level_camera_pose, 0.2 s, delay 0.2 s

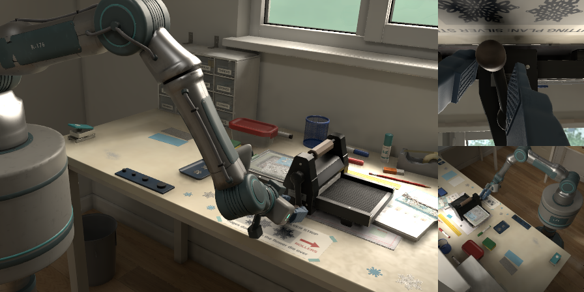R 179 507 902, 50 45 74, -71 -27 65, 35. Base. Camera 558, 1 38 93, 100 -4 0
R545627476550545574429473565035 B500500500

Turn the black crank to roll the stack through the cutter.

R541631478552550569421497561003
